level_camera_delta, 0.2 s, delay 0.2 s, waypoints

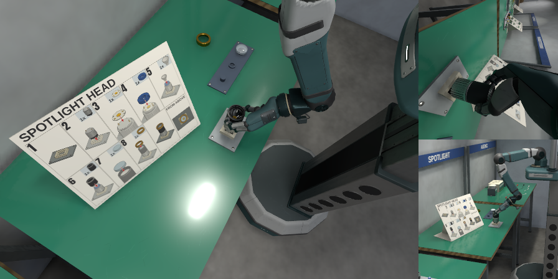R 136 647 363, -54 67 51, -69 -1 -72, 49, tips 15 14 124, 24 78 125, 7 78 125. Camera 757, 7 92 40, 100 -8 0

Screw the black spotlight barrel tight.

R500500500493505493485t501511498i500494500m500494499
